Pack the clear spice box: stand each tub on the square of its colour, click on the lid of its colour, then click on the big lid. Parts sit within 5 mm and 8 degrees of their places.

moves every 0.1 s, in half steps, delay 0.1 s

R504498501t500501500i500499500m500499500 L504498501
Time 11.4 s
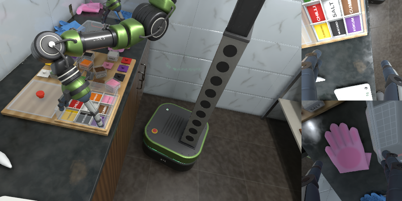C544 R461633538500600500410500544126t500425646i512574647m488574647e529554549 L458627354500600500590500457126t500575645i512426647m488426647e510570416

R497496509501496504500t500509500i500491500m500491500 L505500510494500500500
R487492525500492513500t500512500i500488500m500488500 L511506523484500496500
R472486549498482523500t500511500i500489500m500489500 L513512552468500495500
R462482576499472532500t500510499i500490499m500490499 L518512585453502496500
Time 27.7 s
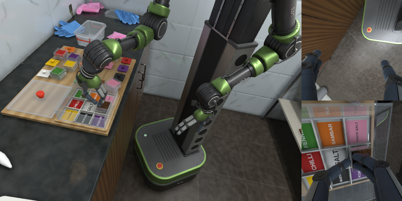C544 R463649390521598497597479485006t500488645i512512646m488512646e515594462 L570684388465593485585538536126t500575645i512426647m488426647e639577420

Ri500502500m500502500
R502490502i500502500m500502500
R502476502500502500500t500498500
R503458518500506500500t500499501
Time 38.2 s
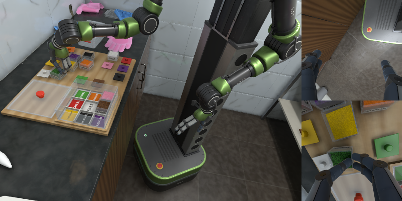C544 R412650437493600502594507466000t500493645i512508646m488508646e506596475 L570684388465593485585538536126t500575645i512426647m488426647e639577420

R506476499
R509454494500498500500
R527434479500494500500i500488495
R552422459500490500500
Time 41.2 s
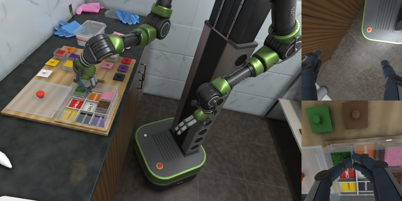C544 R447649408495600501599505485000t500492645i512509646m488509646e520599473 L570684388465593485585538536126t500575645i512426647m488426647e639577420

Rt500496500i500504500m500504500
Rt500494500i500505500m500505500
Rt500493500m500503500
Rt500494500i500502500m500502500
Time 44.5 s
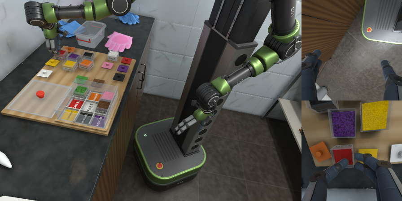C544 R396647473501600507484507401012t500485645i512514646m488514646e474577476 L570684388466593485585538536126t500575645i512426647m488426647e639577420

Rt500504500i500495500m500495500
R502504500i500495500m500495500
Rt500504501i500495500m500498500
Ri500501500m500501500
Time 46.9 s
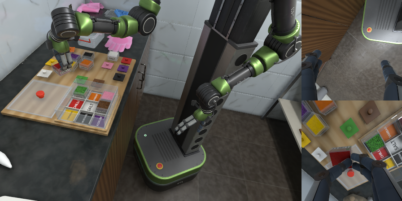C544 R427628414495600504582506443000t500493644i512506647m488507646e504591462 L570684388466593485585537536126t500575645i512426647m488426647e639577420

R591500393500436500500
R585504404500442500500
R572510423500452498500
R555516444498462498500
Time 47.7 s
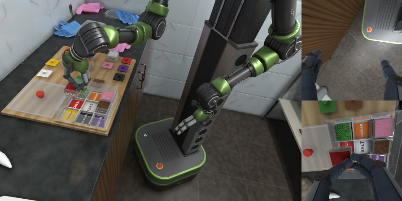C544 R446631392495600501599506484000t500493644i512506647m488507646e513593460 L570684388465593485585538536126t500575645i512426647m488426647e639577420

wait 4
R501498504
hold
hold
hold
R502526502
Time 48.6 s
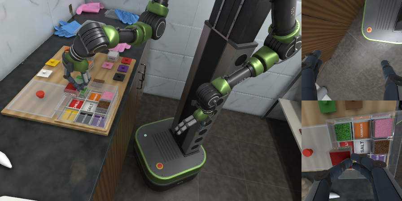C544 R445631393495600501599505484000t500493644i512506647m488507646e513593460 L570684388465593485585538536126t500575645i512426647m488426647e639577420

R502552500502502502500
R502576502
R500578502
R500568502
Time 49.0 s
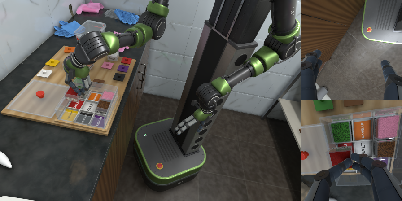C544 R445641393494600502598506483000t500493644i512506647m488507646e514593460 L570684388465593485585538536126t500575645i512426647m488426647e639577420

R502554502t500510495i500491496m500491496
R502536502t500503499i500497499m500497499
R502522502t500499500i500501500m500501500
Rt500498500i500502500m500502500
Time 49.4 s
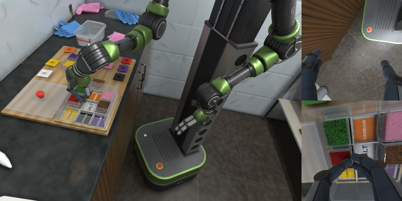C544 R445649393494600502598506483000t500491645i512507647m488507647e514594460 L570684388465593485585538536126t500575645i512426647m488426647e639577420

R500504502t500497500i500503500m500503500
Rt500496500i500504500m500504500
Rt500494500i500506500m500506500
Rt500493501
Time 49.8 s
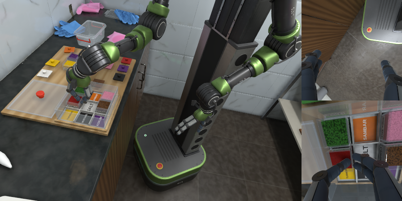C544 R445649393494600502598506483006t500488644i512511647m488511647e514594460 L570684388465593485585538536126t500575645i512426647m488426647e639577420

Rt500493501m500503500
R500492502t500494501
R500476502498500500500t500495501
R494460515498500498500t500499501
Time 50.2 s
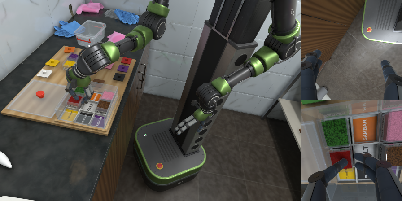C544 R445648393494600502598506483016t500481645i512514647m488514647e514594461 L570684388465593485585538536126t500575645i512426647m488426647e639577420

R486446537497500496500t500503500
R473444567499502494500t500504500
R458452598499502492500
R447466621498502490500
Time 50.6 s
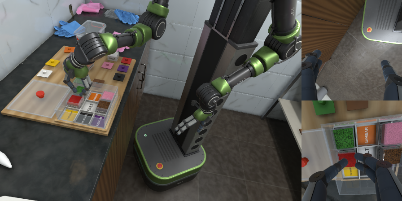C544 R442640401496600501598504483014t500484646i512514647m488514647e514595465 L570684388465593485585538536126t500575645i512426647m488426647e639577420

R444478633498504490500
R442486636498504490500
R442492636498504490500
R442498636499502492500
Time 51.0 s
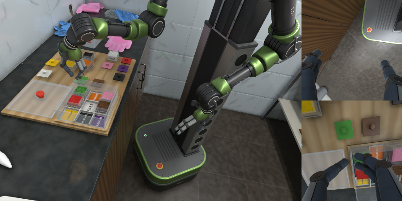C544 R432637422503600499598497481013t500484646i512514647m488514647e513598474 L570684388465593485585538536126t500575645i512426647m488426647e639577420

R440502636499502492500
R440506636499502492500
R440508636498504490500
R442512636498504490500
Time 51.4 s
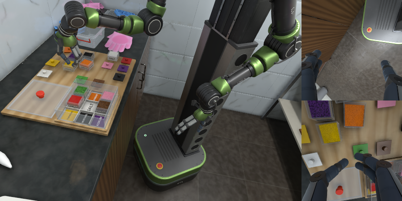C544 R423638444508600498598492480013t500484646i512514647m488514647e510598481 L570684388465593485585538536126t500575645i512426647m488426647e639577420

R442514636499504492500
R445518629499502492500
R451520618499502494500
R460524596499502494500
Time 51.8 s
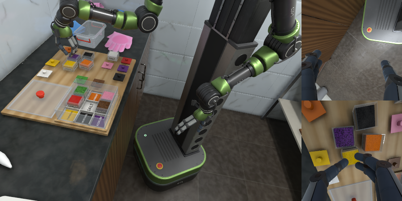C544 R413641465513599496597487478013t500484646i512514647m488514647e505597486 L570684389465593485585538536126t500575645i512426647m488426647e639577420

R471526570
R483520543
R492512522
R497504509502500500500
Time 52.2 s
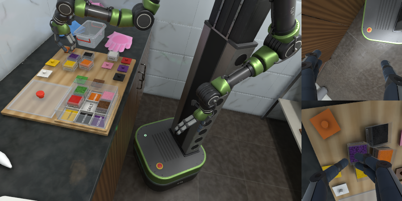C544 R409645475515599496596485477013t500484646i512514647m488514647e502596488 L570684389466593485585538536126t500575645i512426647m488426647e639577420

hold
R502498500
R504498499500500500500
R502502500
R502516500
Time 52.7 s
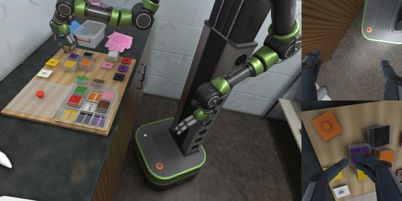C544 R409645475515599497596485477013t500484646i512514647m488514647e502596488 L570684388466593485585538536126t500575645i512426647m488426647e639577420

R502532500t500504500i500495500m500496500
R504534499t500505500i500494500m500495500
R504528499t500505500m500495500
Rt500505500i500494500m500495500
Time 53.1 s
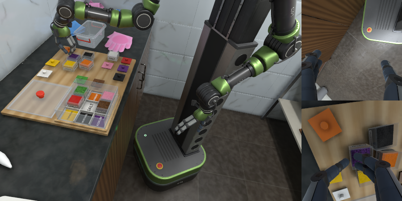C544 R409649475515599497596484477006t500488646i512510647m488511647e503596488 L570684389466593485585538536126t500575645i512426647m488426647e639577420

Rt500505500i500494500m500495500
Rt500505500m500495500
Rt500504498i500496498m500497498
R500504500t500509495i500493496m500493496
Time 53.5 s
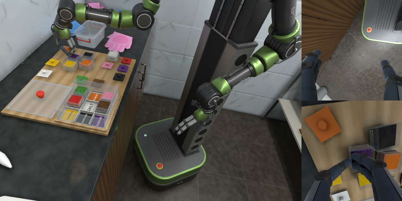C544 R409650475515599497596485477000t500491646i512507648m488507647e503596488 L570684388465593485585538536126t500575645i512426647m488426647e639577420

Rt500515491i500489494m500489494
R500498500i500488494
R500492500t500514493m500489495
R500474500
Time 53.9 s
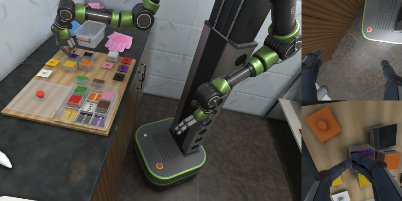C544 R409650475515599497596484477000t500493644i512507646m488507646e503596488 L570684388465593485585538536126t500575645i512426647m488426647e639577420

R500450500
R504418497
R507390491
R516376473500498498500
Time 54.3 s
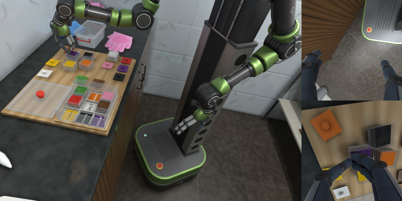C544 R409644475515599497596485477000t500493644i512507646m488507646e502596488 L570684389466593485585538536126t500575645i512426647m488426647e639577420

R528376449
R542390422
R552408400500498498500
R562430386
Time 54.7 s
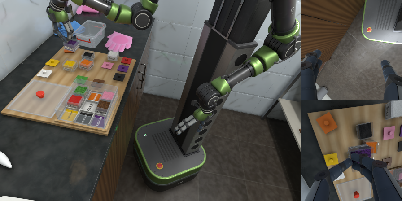C544 R413623466515599497596484478000t500493644i512507646m488507646e500595484 L570684389466593485585538536126t500575645i512426647m488426647e639577420

R566448377499496496500
R568462373
R569472371
R569480369500498498500
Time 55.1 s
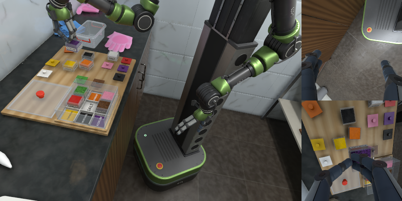C544 R424614446517599497596483480000t500493644i512507646m488507646e502594477 L570684388466593485585538536126t500575645i512426647m488426647e639577420

R571486366498498498500
R571492366498496498500
R571498368
R571504368499498496500
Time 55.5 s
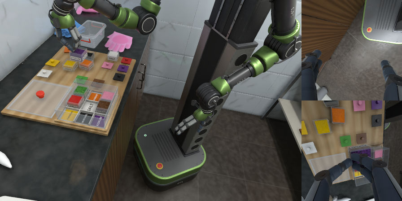C544 R435612424517598497597483481000t500493644i512507646m488507646e504593468 L570684388466593485585538536126t500575645i512426647m488426647e639577420

R569508369499498496500
R569516369
R569522371498496498500
R569530371
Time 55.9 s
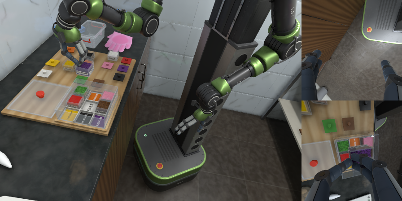C544 R446614403519598497597481482000t500493644i512507646m488507646e506590459 L570684388466593485585538536126t500575645i512426647m488426647e639577420

R568540375
R562552386500498498500
R551562404
R539564430
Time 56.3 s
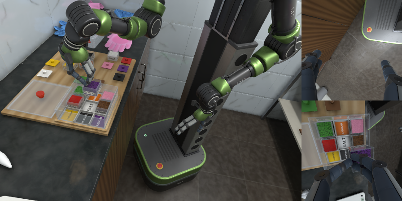C544 R456621382520598498597480484000t500493644i512507646m488507646e508587450 L570684388465593485585538536126t500575645i512426647m488426647e639577420

R524558459498498498500m500488494
R513544482
R505524495
hold
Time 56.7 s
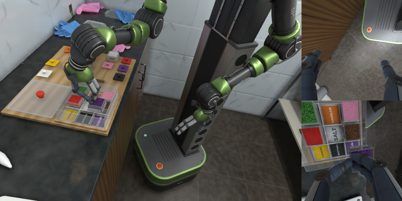C544 R460631375521598498597479485000t500493644i512507646m488507646e509586448 L570684388465593485585538536126t500575645i512426647m488426647e639577420

R500502502
hold
hold
R500524502
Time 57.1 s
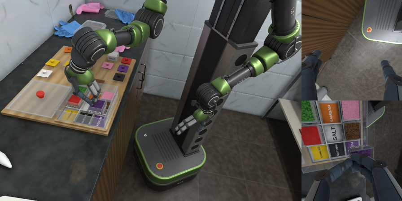C544 R460632375520598497597479485000t500493644i512507646m488507646e509586448 L570684388465593485585538536126t500575645i512426647m488426647e639577420

R501552504
R503574504500502500500
R503578504
R500568502
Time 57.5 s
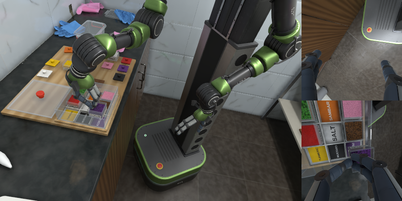C544 R460640375521598497597479485000t500493644i512507646m488507646e510586448 L570684388465593485585538536126t500575645i512426647m488426647e639577420

R500554502t500510495i500491496m500491496
R500534502t500503499i500497499m500497499
R500520502t500499500i500501500m500501500
R503510504t500498500i500502500m500502500
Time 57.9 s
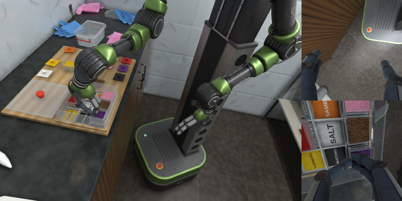C544 R460648375521598497597479484000t500492645i512507646m488507646e510586448 L570684388465593485585538536126t500575645i512426647m488426647e639577420

Rt500497500i500503500m500503500
Rt500496500i500504500m500504500
Rt500495500i500505500m500505500
hold
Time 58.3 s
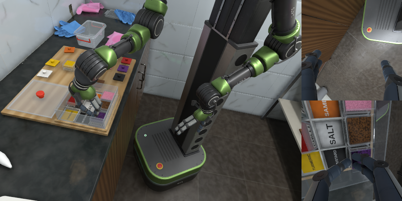C544 R461649375520598497597479484005t500488645i512511646m488511646e510586448 L570684388465593485585538536126t500575645i512426647m488426647e639577420

Ri500503500m500503500
R500490502
R500476502
R501460516t500499501
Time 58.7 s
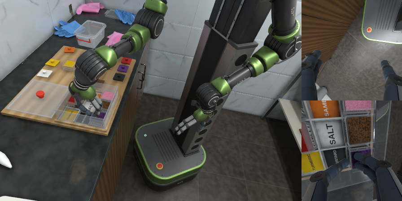C544 R461649375520598497597479484012t500485645i512514646m488514646e510586448 L570684388465593485585538536126t500575645i512426647m488426647e639577420

R501448542
R501448577500498502500
R501454611
R500466634
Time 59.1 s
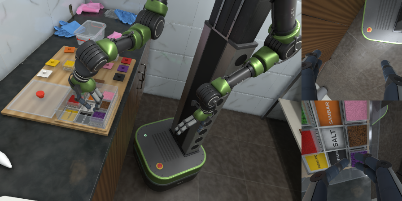C544 R460641382520598497597480485013t500484646i512514646m488514646e512591456 L570684388465593485585537536126t500575645i512426647m488426647e639577420

R500476646500500502500
R501486650
R501492650
R501496650502498502500
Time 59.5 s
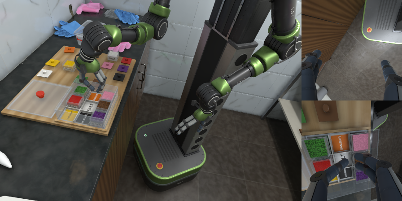C544 R460638405519598496597481485013t500484646i512514646m488514646e519599473 L570684388465593485585538536126t500575645i512426647m488426647e639577420

R499498648
R499500648
R499502650
R501504650500498502500
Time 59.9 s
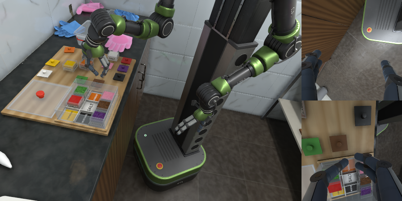C544 R460637429518598497597482485013t500484646i512514646m488514646e529602487 L570684388465593485585538536126t500575645i512426647m488426647e639577420

R501506648
R501508648
R501510648502500502500
R501512648503500504500
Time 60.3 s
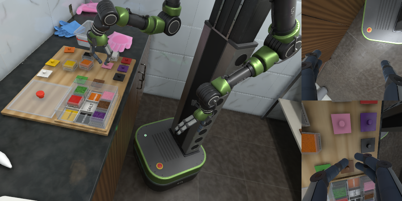C544 R460638454517598497597482486013t500484646i512514646m488514646e540603496 L570684389465593485585538536126t500575645i512426647m488426647e639577420

R500516646
R499518638
R499520626502498502500
R499522604
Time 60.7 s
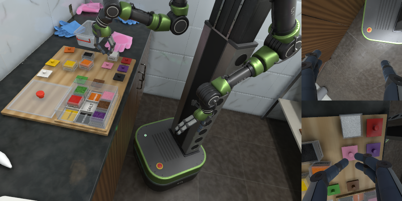C544 R460641477516599497598483486013t500484646i512514646m488514646e550602497 L570684389465593485585538536126t500575645i512426647m488426647e639577420

R501522577
R500520549
R500512526500500502500
R500506510
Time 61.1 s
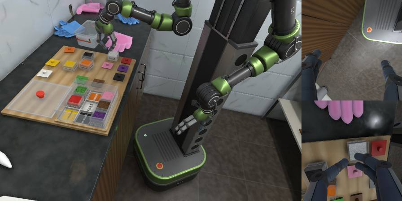C544 R459644490516599498598484487013t500484646i512514646m488514646e553601496 L570684389465593485585538536126t500575645i512426647m488426647e639577420

hold
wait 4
R500500498
hold
hold
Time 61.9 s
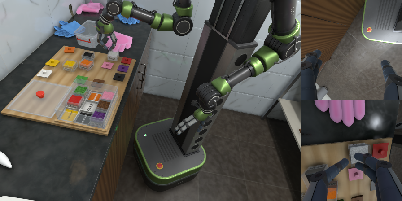C544 R459645490515599498598485487013t500484646i512514646m488514646e553601496 L570684389465593485585538536126t500575645i512426647m488426647e639577420

hold
R500518500
R500534500t500505500i500496500m500496500
R502538500t500506500i500495500
R502528500m500496500
